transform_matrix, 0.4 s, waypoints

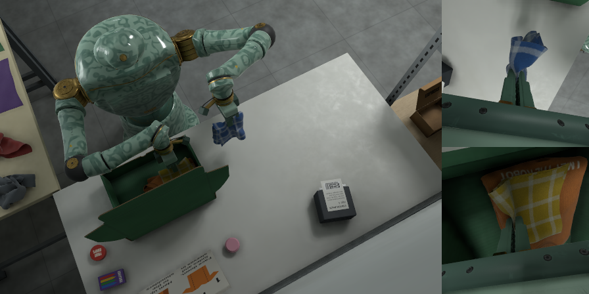R 523 -9 856, 33 1 -94, 94 2 33, 3. L 515 237 1019, 25 0 -97, -97 -1 -25, 3. Base. Camera 1041 10 2210, -35 12 -93, 44 90 -5
right matrix: -0.019 0.945 0.328 0.523 1.000 0.018 0.007 -0.009 0.001 0.328 -0.945 0.856; gripper: 0.003
left matrix: 0.005 -0.967 0.253 0.515 -1.000 -0.005 -0.001 0.237 0.002 -0.253 -0.967 1.019; gripper: 0.003
base: 0.000 0.000 0.000

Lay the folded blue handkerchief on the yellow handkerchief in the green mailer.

right matrix: -0.019 0.945 0.326 0.522 1.000 0.018 0.007 -0.009 0.000 0.327 -0.945 0.857; gripper: 0.021
left matrix: 0.005 -0.968 0.252 0.515 -1.000 -0.005 -0.001 0.237 0.002 -0.252 -0.968 1.019; gripper: 0.000
